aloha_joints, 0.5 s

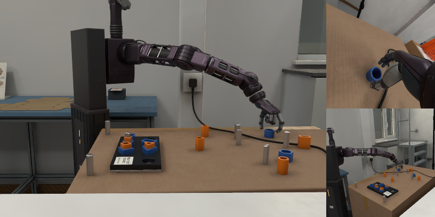R joints 89 82 -120 49 77 -42 60, 350 -728 38, 0 0 -100, 23 -97 0, 52, tips 12 7 105, 20 72 106, 5 72 106, -8 34 55, -18 33 50. Torso joints 681. Base. Camera -618 -1396 321, 56 81 -19, 82 -57 1
[1.560, 1.434, -2.095, 0.854, 1.345, -0.735, 1.040, 0.65, 0.012, 0.007, 0.105, 0.020, 0.072, 0.106, 0.005, 0.072, 0.106, -0.008, 0.034, 0.055, -0.018, 0.033, 0.050, 0.681, 0.000, 0.000, 0.000]

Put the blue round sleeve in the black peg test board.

[1.522, 1.417, -2.105, 0.841, 1.357, -0.705, 1.061, 0.47, 0.012, 0.012, 0.105, 0.020, 0.063, 0.106, 0.005, 0.061, 0.106, -0.008, 0.033, 0.055, -0.018, 0.033, 0.050, 0.681, 0.000, 0.000, 0.000]
